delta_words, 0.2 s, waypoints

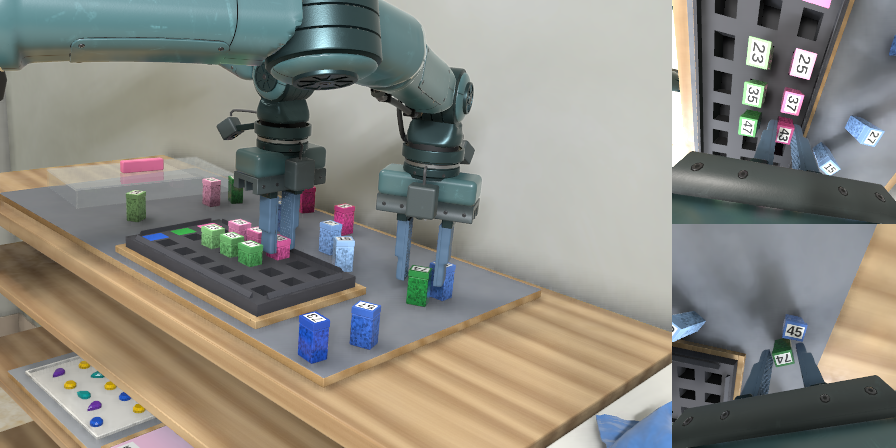R 120 306 839, 0 100 0, 95 0 -32, 34. L -55 303 915, 0 100 1, 72 0 70, 20. Base. Camera 358, 2 29 96, 100 -6 0

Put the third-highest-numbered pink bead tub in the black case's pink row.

R right 0 close 17 L right 0 open 13
